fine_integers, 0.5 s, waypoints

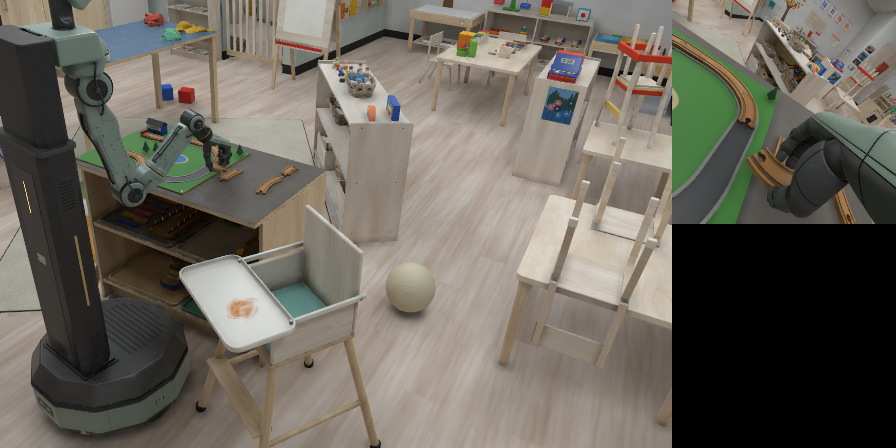R 557 -40 67, 1 0 -100, 100 0 1, 36, tips 19 27 149, 30 82 150, 8 82 149, -13 51 68. Base. Camera -897 -1673 1095, 70 49 -51, 60 -79 7
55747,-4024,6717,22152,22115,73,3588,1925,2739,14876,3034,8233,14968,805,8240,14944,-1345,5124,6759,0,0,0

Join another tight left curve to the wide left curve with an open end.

45126,5482,5325,15637,27266,28,2062,2023,4341,14518,3009,7503,14807,812,7545,14745,-1342,5071,6782,-1,0,-3
